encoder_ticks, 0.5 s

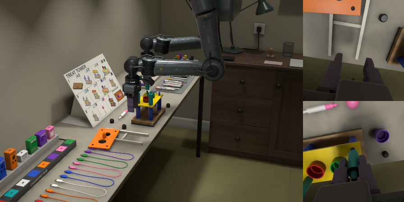R joints 4 2 -46 97 29 -100 17, 358 -11 179, 0 0 -100, 0 -100 0, 21. L joints -18 -1 6 112 6 -94 -12, 322 290 151, 0 0 -100, 0 -100 0, 40. Torso joints 638. Base. Camera -352 2002 926, 30 -88 -37, -95 -32 0
2098,2076,1523,3153,2378,911,2242,21,1841,2032,2119,3320,2112,984,1910,40,638,0,0,2048

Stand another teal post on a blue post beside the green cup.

2083,2060,1541,3112,2375,957,2231,17,1841,2032,2119,3319,2112,984,1910,40,638,0,0,2048
